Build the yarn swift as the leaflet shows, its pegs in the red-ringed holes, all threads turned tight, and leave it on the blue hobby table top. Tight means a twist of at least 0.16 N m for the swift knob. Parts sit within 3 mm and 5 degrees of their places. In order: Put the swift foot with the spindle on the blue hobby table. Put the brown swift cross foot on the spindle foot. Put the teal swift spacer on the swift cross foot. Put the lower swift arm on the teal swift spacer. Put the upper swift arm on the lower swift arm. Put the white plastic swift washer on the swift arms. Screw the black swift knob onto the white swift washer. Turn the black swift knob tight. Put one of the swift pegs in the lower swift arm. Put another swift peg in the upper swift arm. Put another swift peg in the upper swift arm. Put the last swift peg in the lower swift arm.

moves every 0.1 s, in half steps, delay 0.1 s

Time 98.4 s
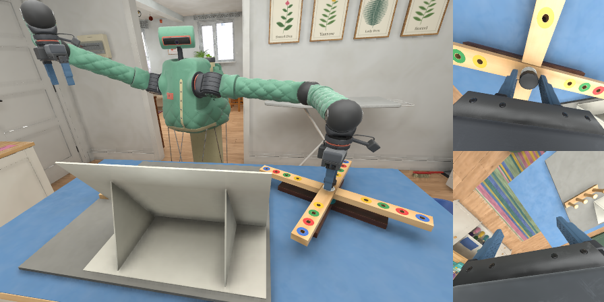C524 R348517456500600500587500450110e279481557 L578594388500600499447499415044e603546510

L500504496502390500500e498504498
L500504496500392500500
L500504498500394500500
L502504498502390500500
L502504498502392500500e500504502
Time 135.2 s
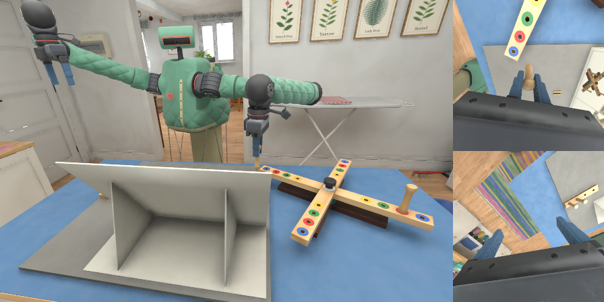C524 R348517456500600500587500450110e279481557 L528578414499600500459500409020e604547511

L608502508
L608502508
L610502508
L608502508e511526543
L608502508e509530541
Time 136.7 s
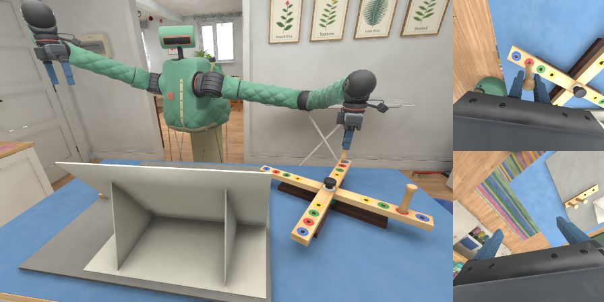C524 R348517456500600500587500450110e279481557 L607579423500600500460500409020e613560541

hold
hold
hold
hold
L500506496
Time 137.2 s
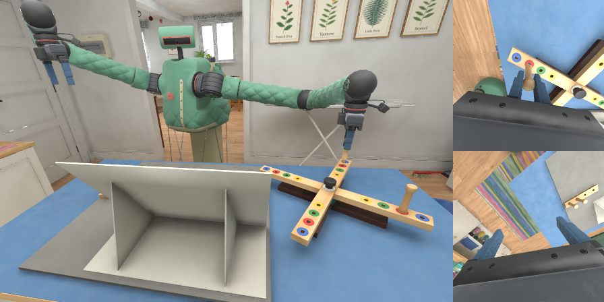C524 R348517456500600500587500450110e279481557 L607579423500600500460500409020e613560542

L498508494
hold
hold
hold
L500510498
L500518498e505488514
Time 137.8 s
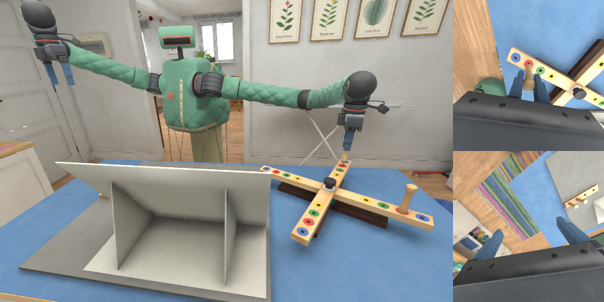C524 R348517456500600500587500450110e279481557 L607580422500600500460500409020e613560541

L500522498e507480519
L500522498e505484514
L500522498e505486514
L500524498e505486514
L500516496
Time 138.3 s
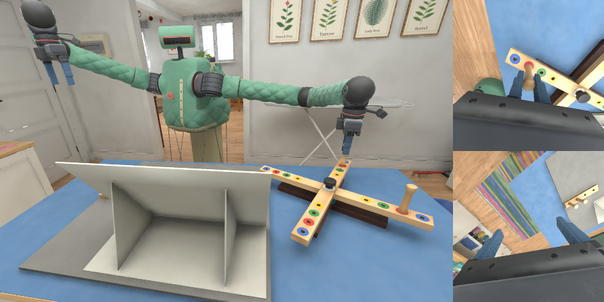C524 R348517456500600500587500450110e279481557 L606585422500600500460500409020e614555544

hold
hold
L502504498
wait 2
L500504498500500500522
hold
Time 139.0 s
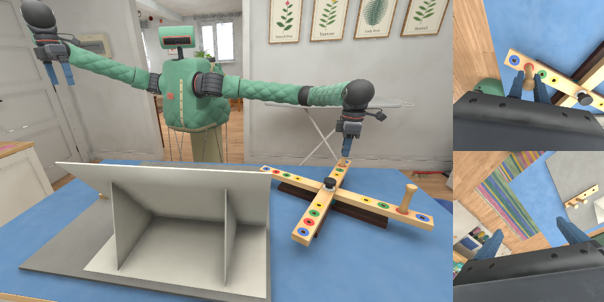C524 R348517456500600500587500450110e279481557 L607586422500600500460500409020e614555544

hold
hold
L500490496
L502466496e502480498
L502446496e504456498
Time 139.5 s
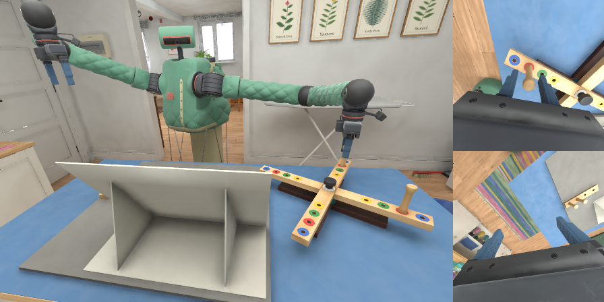C524 R348517456500600500587500450110e279481557 L607584422500600500460500409042e614553544

L500436498e506442502
L492440497e504448500
L478460496e502464498
L455478491500498500500
L427492488
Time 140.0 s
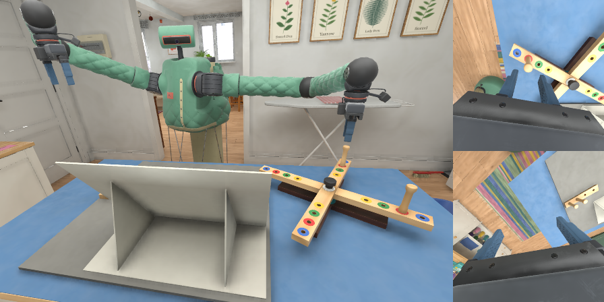C524 R348517456500600500587500450110e278481557 L604570422500600500460500409042e615543543

L405494487500498500500
L395498488500496500500e494502475
L391500488500496502500
L393502488502496502500
L395506488502496502500
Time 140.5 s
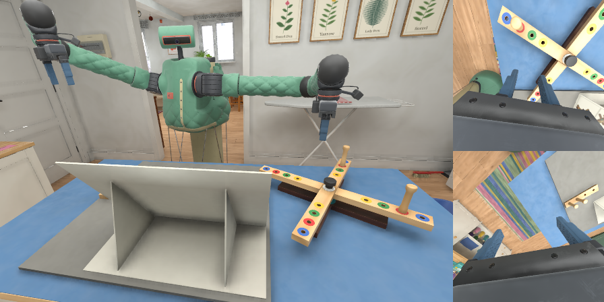C524 R348517456500600500587500450110e278481557 L579567420500600499462499407042e613541536

L395506488500496502500e487496457
L391506488500496500500e484500451
L395506488
L391504486500496502500
L391508488
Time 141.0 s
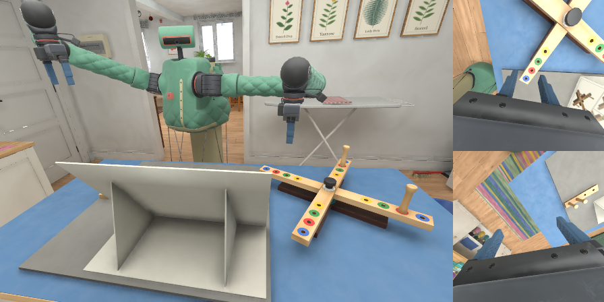C524 R348517456500600500587500450110e279481557 L548568417501600500466500406042e609539521

L391508488502496502500
L393508488502496500500
L395508486500496500500
L395508488
L395510488500496502500
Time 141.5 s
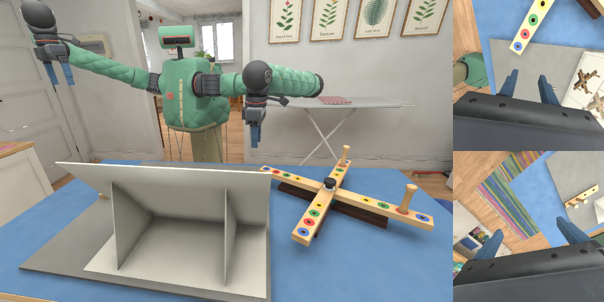C524 R348517455500600500587500450110e279481557 L521569415500600500469500405042e602537507

L393510488
L391510488500496500500
L395510488500496500500
L391510488
L395510488500496502500e437488429
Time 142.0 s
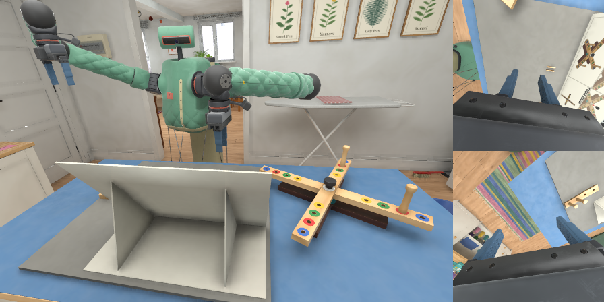C524 R347517455500600500587500450110e279481557 L489571412500600500473500404042e587535485

L393510488e433486427
L393508488500496500500e431486429
L394512490502496500500
L392512490500496500500
L396512490500496502500
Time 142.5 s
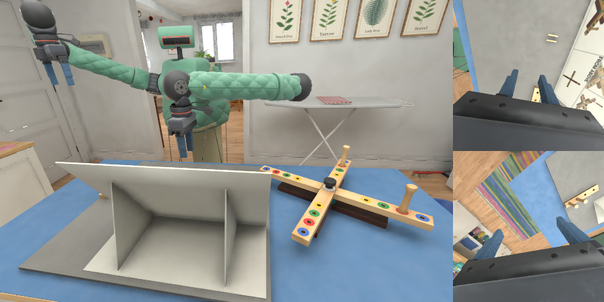C524 R347517455500600500587500450110e279481557 L463573409500600500476500403042e572532469

L392512490500496502500
L392512490e410490439
L392512490500498500500e410492443
L394514490500496500500e408496447
L398516490498496502500e403498451
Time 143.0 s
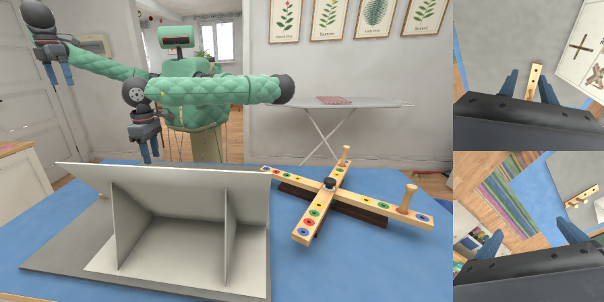C524 R347517455500600500587500450110e279481556 L433576407500600501479501402042e550531453

L400516490498496502500e407496457
L400518492500496502500e401500458
L418520494e414500467
L442520496e436506477
L470516498498498502500e461502487
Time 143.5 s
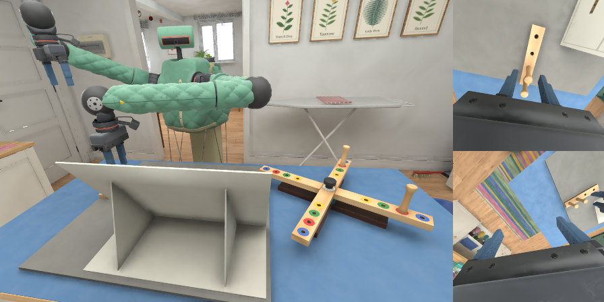C524 R347517455500600500587500450110e279481556 L407581404500600501482501402042e527531443

L490508499e477502492
Le490500497
hold
hold
L502514502500500498500
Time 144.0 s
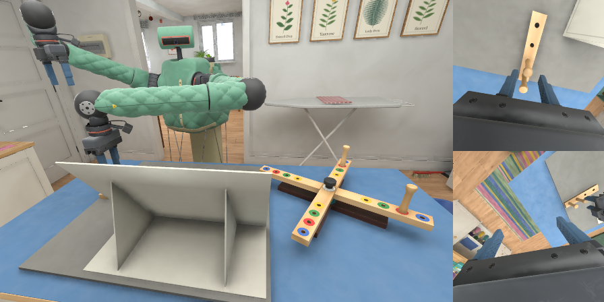C524 R348517455500600500587500450110e279481556 L402583404500600500483500401042e523532442

L504532504
L506544504
L506544502
L504540500
L502528500
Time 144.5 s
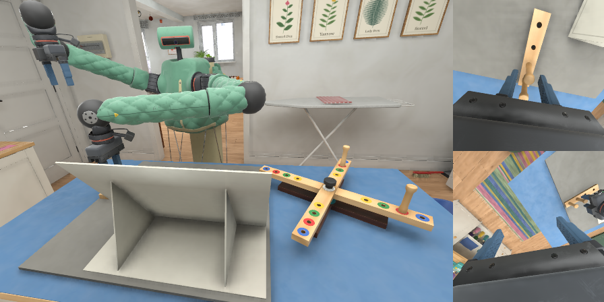C524 R347517455500600500587500450110e279481556 L403592405501600500483500401042e523537442

L502514500
hold
hold
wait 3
L504498502
L504496504
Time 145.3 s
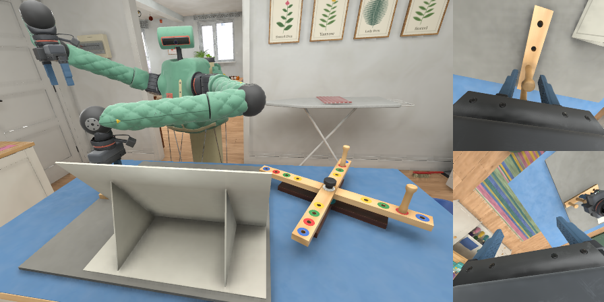C524 R347517455500600500587500450110e279481556 L403594404501600500483500401042e524537442

hold
hold
hold
L502500500500500500460
L502500500500500500460
L504500500500500500460
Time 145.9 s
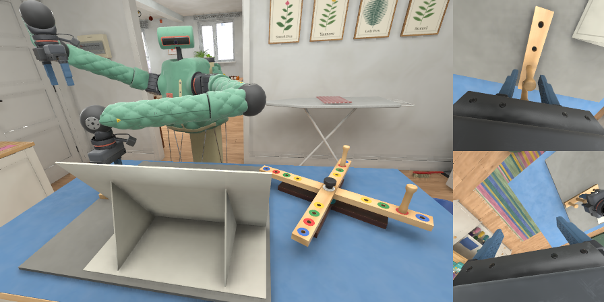C524 R347517455500600500587500450110e279481556 L403594405501600500483500401041e524537442

L504500500500500500490
L502494500500500500490
L502476500500500502490e490482497
L506460500
L518462497500500500500
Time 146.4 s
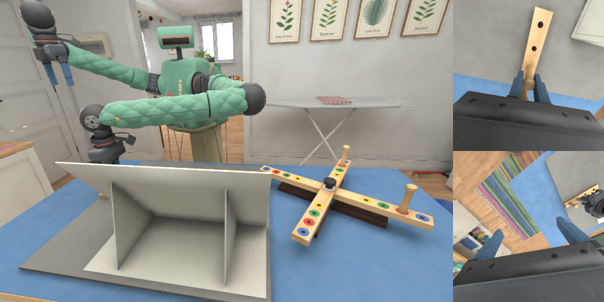C524 R347517455500600500587500450110e279480556 L403591405500600500483500401020e524535442

L535472489
L560480478
L584482472
L597486469e560494525
L605488466e564488529
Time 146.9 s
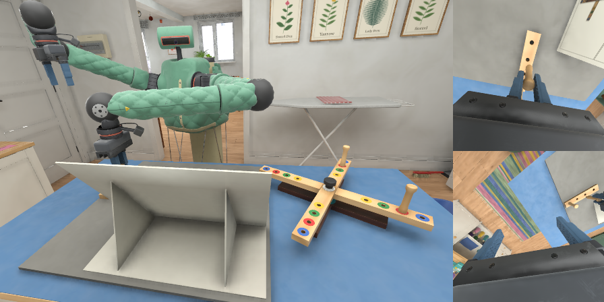C524 R347517455500600500587500450110e279481556 L414584401500600500483500401020e533534445

L605490464
L603490464
L603490464
L605492466
L605494466e548494530
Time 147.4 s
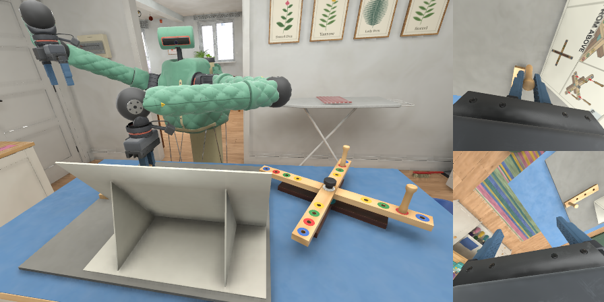C524 R347517455500600500587500450110e279481556 L441581391500600500483500401020e551533454

L603494466
L601494465
L603496466
L603494464
L603494464
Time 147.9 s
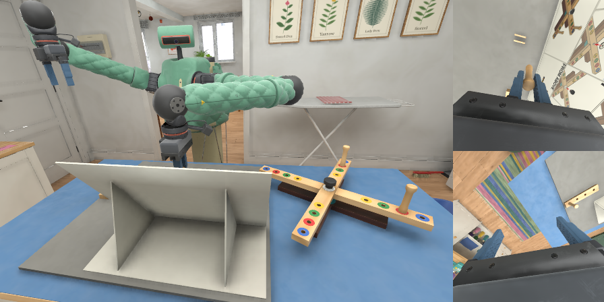C524 R347517455500600500587500450110e279480556 L471579381500600500483500401020e566534464

Re495502508 L605496464e532494526
L603498466e530494526
L605496464e526500522
L605498464e524498524
L605500464
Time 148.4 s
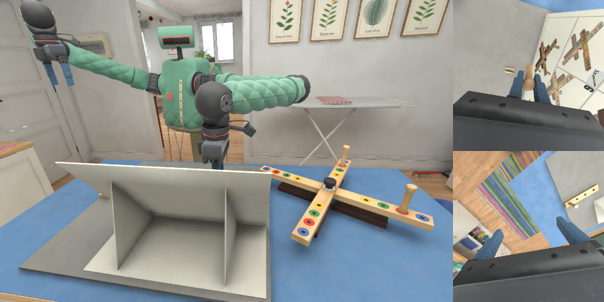C524 R347517455500600500587500450110e279480557 L496578372500600500483500401020e573534470

L603500464
L603498464500498500500
L603500464
L603502464
L601504464
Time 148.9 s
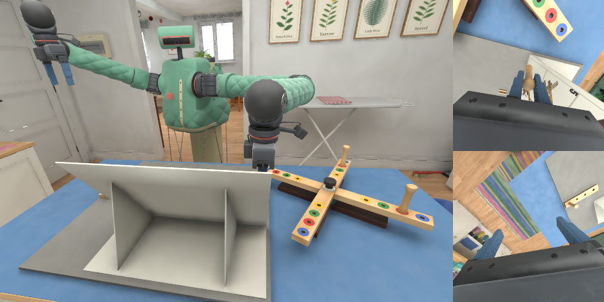C524 R347517455500600500587500450110e279480557 L526577361500600501484501401020e578534475

L599508465
L591510469e500494502
L570512475
L541512483
L519510491
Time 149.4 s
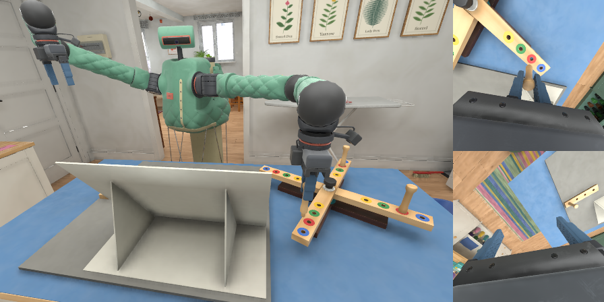C524 R348517455500600500587500450110e279480557 L547578354500600501484501401020e578534474

hold
hold
L502504500
hold
hold
L500504498
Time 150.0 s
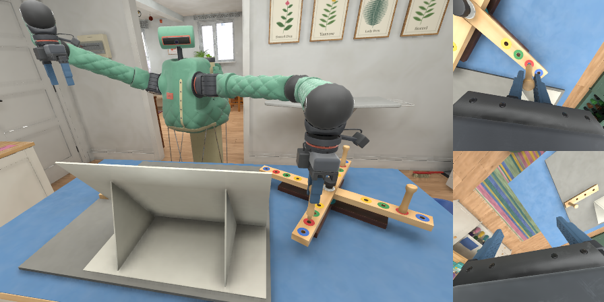C524 R347517455500600500587500450110e279480557 L550579353500600500484500401020e578534474

L500506498
hold
hold
L502504500
L502510498
L502516498
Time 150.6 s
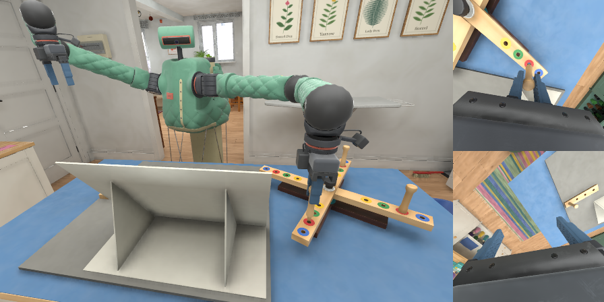C524 R347517455500600500587500450110e279480557 L549580353500600500484500401020e578535474

L502520498
L502520498500500502500
L502522498
L502522498
L502516500
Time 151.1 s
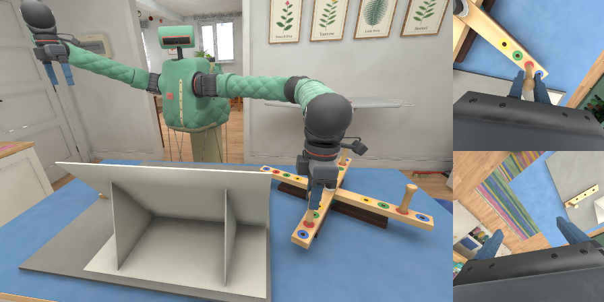C524 R347517455500600500587500450110e279480557 L550585353499600500484500401020e578536474

hold
hold
hold
hold
L500504498500500500522
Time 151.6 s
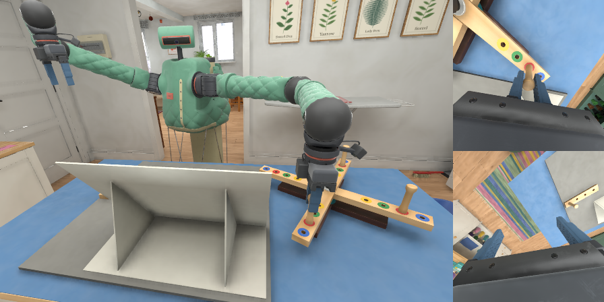C524 R347517455500600500587500450110e279480557 L550586353499600500484500401020e578536474

hold
hold
hold
hold
L502486498
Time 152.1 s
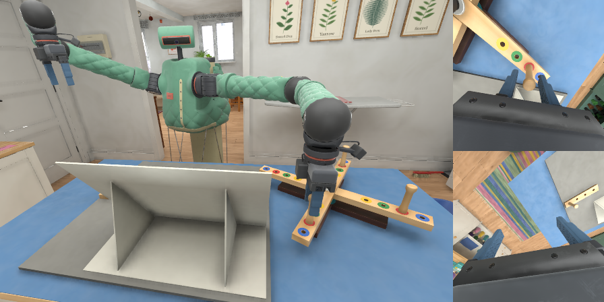C524 R347517455500600500587500450110e279480557 L549586353500600500484500401042e578536474

L502464498
L492448499
L478448498502498500500
L450454500
L420466502500496500500e483486485
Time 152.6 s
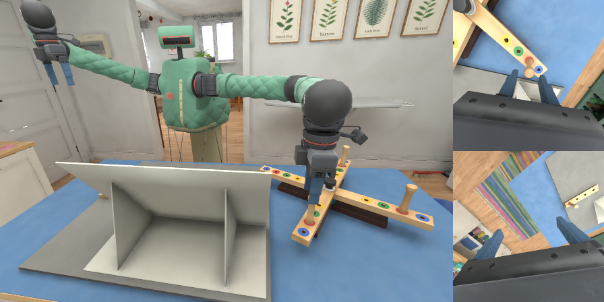C524 R347517455500600500587500450110e279480557 L547576353499600501484500401042e577534473

L399478504500496500500e481486485
L397486506500496500500e477490480
L395494510500496500500e476494478
L395496512500494500500e475494480
L392498516
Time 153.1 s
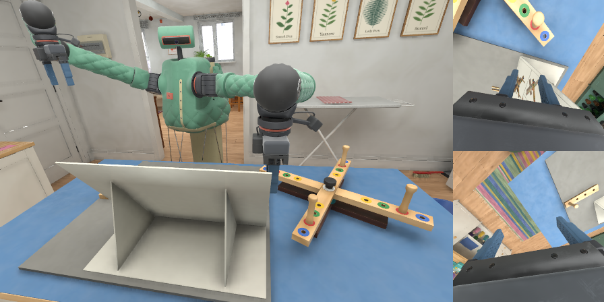C524 R347517455500600500587500450110e279480557 L519569355500600500489500401042e570531467

L392498520502496502500
L396500522502496502500
L394504524500496500500
L398506524500496500500e466490475
L396504528500496502500
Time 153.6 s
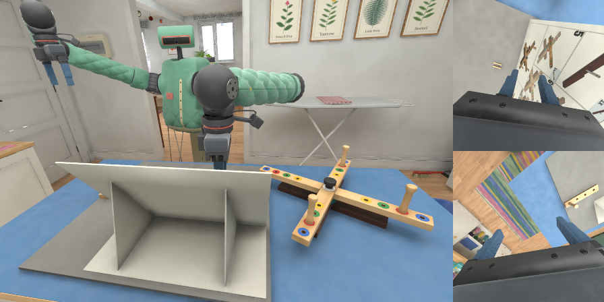C524 R347517455500600500587500450110e279480557 L493569360500600501492501400042e563532462

L402504529500494502500
L399506532
L401506535500496500500
L401508535500496500500e456496473
L401510537500496500500e456492475
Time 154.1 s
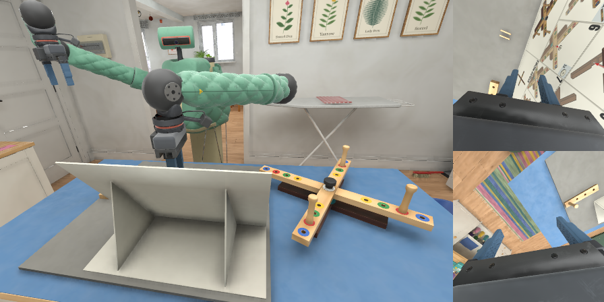C524 R347517455500600500587500450110e279480557 L462570369500600500497500400042e551531454

L403508541500496502500e454490474
L402508543502494502500
L404508543
L402512545500496500500
L404512547500496500500e442498474
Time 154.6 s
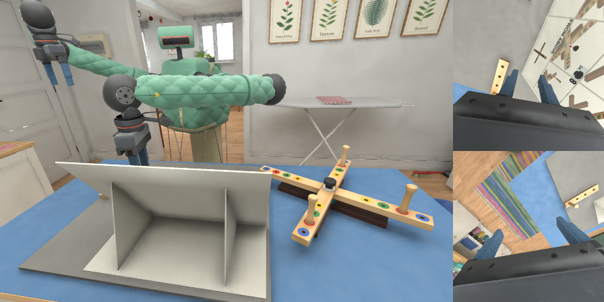C524 R347517455500600500587500450110e279480557 L435573380500600501501501400042e539531448

L406512549500496500500e442496476
L410514551500496502500e438496475
L410518553500494502500e438498477
L407516557
L411518557500496500500
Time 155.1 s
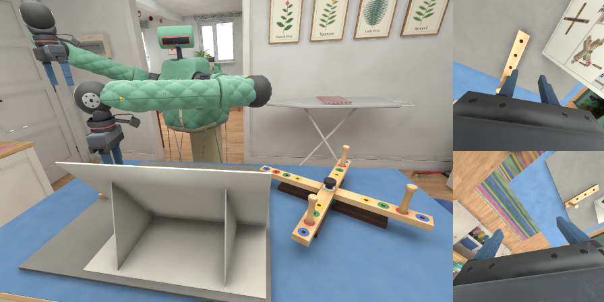C524 R347517455500600500587500450110e279480556 L409577394500600500506500400042e524530442

L420522556500496500500
L434524549500496500500
L457522533e457504489
L479516518e474498494
L493508510
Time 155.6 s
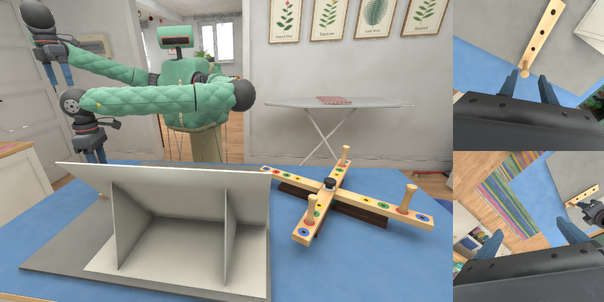C524 R347517455500600500587500450110e279479556 L391582406501600500509500400042e513532439

hold
hold
hold
hold
L504500500
L504498500
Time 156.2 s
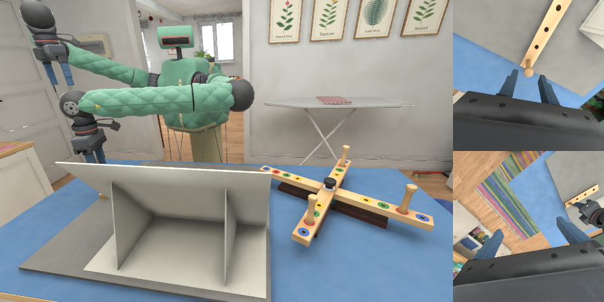C524 R347517455500600500587500450110e279480556 L390583406500600500509500400042e513532439

L504496500
hold
hold
L502504500
L502518502
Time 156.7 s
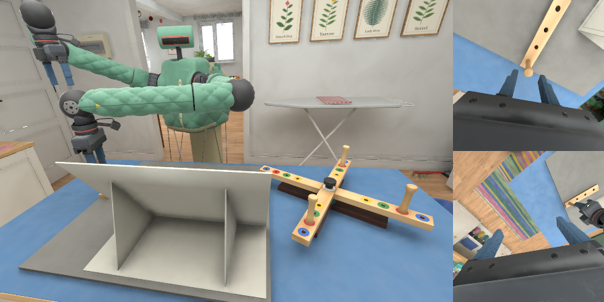C524 R347517455500600500587500450110e279480556 L390583406500600500509500400042e513532439

L504532502500500502500
L504542502
L504546502
L502538500
L502526500
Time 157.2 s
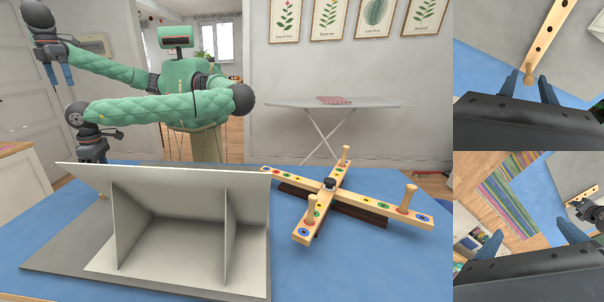C524 R347517455500600500587500450110e279480556 L391592407500600500509500400042e514536439

L502514500
hold
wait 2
L502500502500500500460
L502500502500500500460
L502500500500500500460
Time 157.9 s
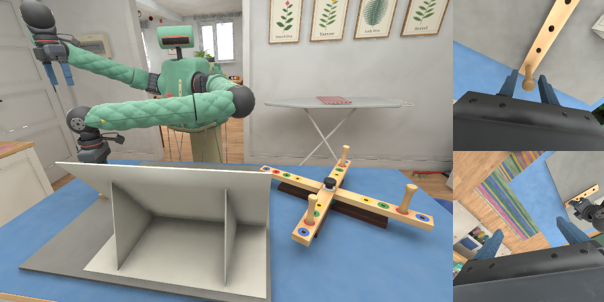C524 R347517455500600500587500450110e279480556 L390594407500600500509500400040e513538439

hold
hold
hold
L504488502
Re491502509 L504466500e490478497
L512456501e498474500
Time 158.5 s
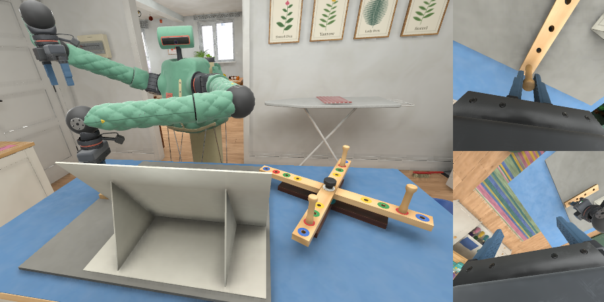C524 R347517455500600500587500450110e279480556 L391594407500600500509500400020e513538439

L526464502500498500500e510480503
L550476504500496500500
L580480504500496500500
L602484506502496500500
L614486507502494500500
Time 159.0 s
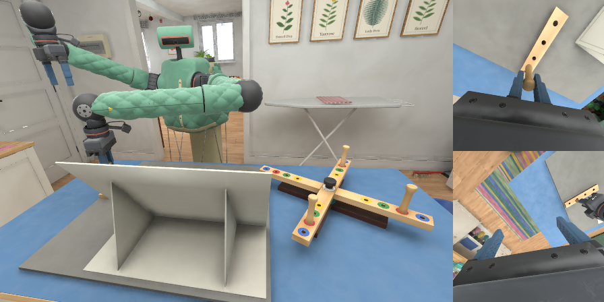C524 R347517455500600500587500450110e279480556 L403584407500600500511500401020e528534443

L616488509500494500500e587492537
L612490508500494500500e587492541
L614490509500494500500e585496545
L614492507502494500500e585498549
L616492507502494500500
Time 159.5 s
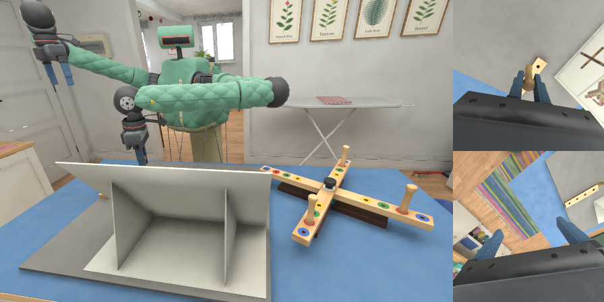C524 R347517455500600500587500450110e279480557 L433581409499600500517500401020e554533456

L614492507500494500500
L616494509500494498500
L614492507500494498500
L616494507500494500500
L612496506500494500500
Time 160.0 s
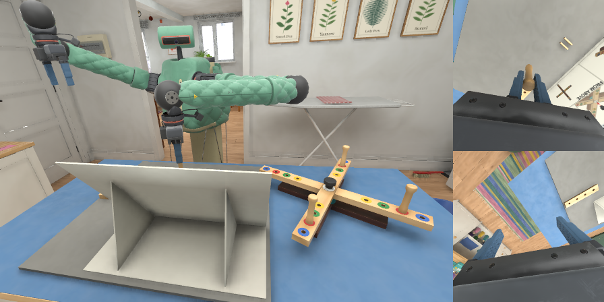C524 R347517455500600500587500450110e279480557 L461579411500600500522500402020e573534470

L614496507500496500500
L614498507500496500500
L612498506502494500500
L612498506502494498500
L614498505500494498500
